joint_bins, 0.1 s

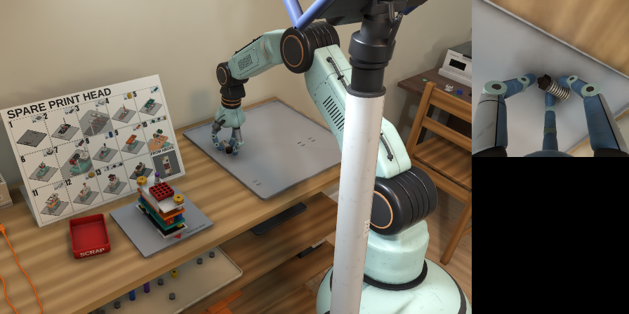R joints 6 41 79 1 52 -1, 571 -58 21, 0 0 -100, 100 -10 0, 34, tips 0 -36 147, 21 12 149, -14 7 147. Torso joints 251. Base. Camera -354 725 826, 61 -54 -57, -63 -77 6

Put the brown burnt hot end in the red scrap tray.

128 127 128 128 129 128 54 128 128 128 128 128 128 128 128 128 128 128 128 128
